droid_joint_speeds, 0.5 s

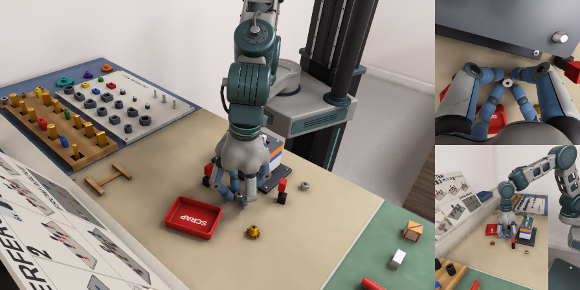R joints -28 -26 25 97 0 58 -27, 447 402 18, -1 0 -100, 17 99 0, 25, tips 0 -21 157, 22 0 157, 0 23 157, -21 0 157. Torso joints 518. Base. Camera 740 841 537, -38 -71 -60, -89 45 3

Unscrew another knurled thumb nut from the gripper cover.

[-0.18, 0.25, -0.22, -0.08, 0.00, 0.31, 1.29, 0.94, 0.000, 0.013, 0.000, -0.015, 0.000, 0.000, 0.000, -0.012, 0.000, 0.012, 0.000, 0.000, 0.000, 0.000, 0.000, 0.000]
